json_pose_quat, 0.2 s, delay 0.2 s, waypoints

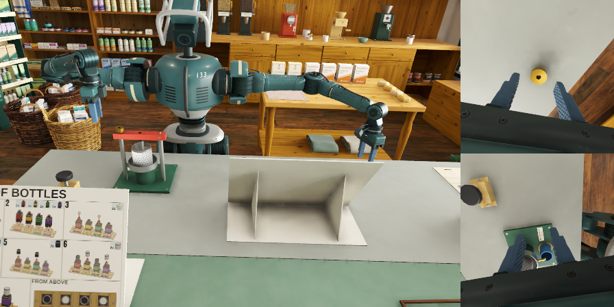R 289 -311 232, 0 0 -100, -100 -5 0, 40. L 220 752 48, 2 0 -100, -96 -27 -1, 56. Base. Camera 1395 162 688, -88 2 -47, 0 100 3
{"right": {"position": [0.289, -0.311, 0.232], "rotation": [0.001, 0.725, -0.689, -0.001], "gripper": 0.040}, "left": {"position": [0.220, 0.752, 0.048], "rotation": [0.005, -0.797, 0.604, -0.006], "gripper": 0.056}, "base": [0.000, 0.000, 0.000]}

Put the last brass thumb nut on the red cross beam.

{"right": {"position": [0.290, -0.311, 0.231], "rotation": [-0.002, 0.726, -0.688, -0.002], "gripper": 0.039}, "left": {"position": [0.218, 0.748, 0.022], "gripper": 0.016}}
